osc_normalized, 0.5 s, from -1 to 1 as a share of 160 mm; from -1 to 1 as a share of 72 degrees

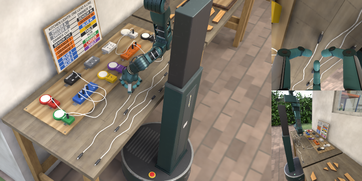R 142 135 54, 0 0 -100, -100 -3 0, 29, tips 0 -23 137, 20 11 136, -20 12 136. Base. Camera -612 1171 1346, 40 -58 -71, -82 -57 1

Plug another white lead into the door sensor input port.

[-0.010, 0.039, 0.022, 0.000, 0.000, 0.000, 0.60, 0.000, 0.000, 0.000, 0.000, 0.000, 0.000, 0.000, 0.000, 0.000, 0.000, 0.000, 0.000]
